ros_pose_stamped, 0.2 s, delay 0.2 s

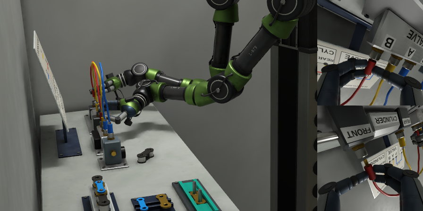R 578 -439 115, 88 46 -9, -42 86 30, 7, tips 0 -11 127, 12 13 131, -12 13 131. L 621 -161 100, 99 10 -8, -12 95 -30, 7, tips 0 11 126, 12 -13 131, -12 -13 131. Base. Camera 1044 1613 648, -33 -90 -28, -93 36 -6
right_pose: {position: {x: 0.5781, y: -0.4392, z: 0.1154}, orientation: {x: -0.065, y: 0.735, z: 0.257, w: 0.624}}
right_gripper: {position: 0.0074}
right_thumb: {thumb_x: 0.0000, thumb_y: -0.0115, thumb_z: 0.1270}
right_index: {index_x: 0.0115, index_y: 0.0130, index_z: 0.1309}
right_middle: {middle_x: -0.0115, middle_y: 0.0131, middle_z: 0.1310}
left_pose: {position: {x: 0.6205, y: -0.1614, z: 0.0996}, orientation: {x: -0.147, y: 0.720, z: -0.067, w: 0.674}}
left_gripper: {position: 0.0071}
left_thumb: {thumb_x: 0.0000, thumb_y: 0.0113, thumb_z: 0.1265}
left_index: {index_x: 0.0115, index_y: -0.0126, index_z: 0.1305}
left_middle: {middle_x: -0.0115, middle_y: -0.0134, middle_z: 0.1306}
base: {forward: 0.0000, left: 0.0000, turn_left: 0.000}

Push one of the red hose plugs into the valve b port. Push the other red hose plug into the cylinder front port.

right_pose: {position: {x: 0.5792, y: -0.4403, z: 0.1121}, orientation: {x: -0.065, y: 0.735, z: 0.257, w: 0.624}}
right_gripper: {position: 0.0000}
right_thumb: {thumb_x: 0.0000, thumb_y: -0.0027, thumb_z: 0.1223}
right_index: {index_x: 0.0115, index_y: 0.0030, index_z: 0.1258}
right_middle: {middle_x: -0.0115, middle_y: 0.0031, middle_z: 0.1257}
left_pose: {position: {x: 0.6207, y: -0.1615, z: 0.0986}, orientation: {x: -0.147, y: 0.720, z: -0.068, w: 0.675}}
left_gripper: {position: 0.0000}
left_thumb: {thumb_x: 0.0000, thumb_y: -0.0020, thumb_z: 0.1176}
left_index: {index_x: 0.0115, index_y: 0.0013, index_z: 0.1225}
left_middle: {middle_x: -0.0115, middle_y: 0.0007, middle_z: 0.1225}
base: {forward: -0.0002, left: -0.0001, turn_left: 0.000}
